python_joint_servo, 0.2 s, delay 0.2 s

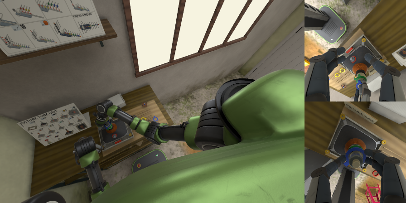R joints -38 22 80 38 -89 95, 485 177 1051, 16 7 -98, 56 -83 3, 43, tips 0 -30 145, 12 29 147, -12 30 147. L joints 1 -24 135 -24 -78 -142, 349 271 1073, 0 -1 -100, 76 65 0, 46, tips 0 31 145, 12 -31 147, -12 -31 146. Torso joints 829. Base. Camera 94 -28 1820, 47 -23 -85, -43 -90 0
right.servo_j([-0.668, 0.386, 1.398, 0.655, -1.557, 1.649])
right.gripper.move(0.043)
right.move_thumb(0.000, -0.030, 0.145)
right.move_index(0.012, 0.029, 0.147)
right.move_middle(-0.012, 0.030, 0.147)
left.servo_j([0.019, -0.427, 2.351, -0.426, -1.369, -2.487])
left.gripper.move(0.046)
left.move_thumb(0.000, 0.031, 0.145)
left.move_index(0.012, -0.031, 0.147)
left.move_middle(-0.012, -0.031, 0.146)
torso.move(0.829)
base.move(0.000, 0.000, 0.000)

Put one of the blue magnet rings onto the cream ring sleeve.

right.servo_j([-0.667, 0.439, 1.318, 0.660, -1.594, 1.677])
right.gripper.move(0.028)
right.move_thumb(0.000, -0.019, 0.143)
right.move_index(0.012, 0.020, 0.145)
right.move_middle(-0.012, 0.020, 0.145)
left.move_thumb(0.000, 0.032, 0.145)
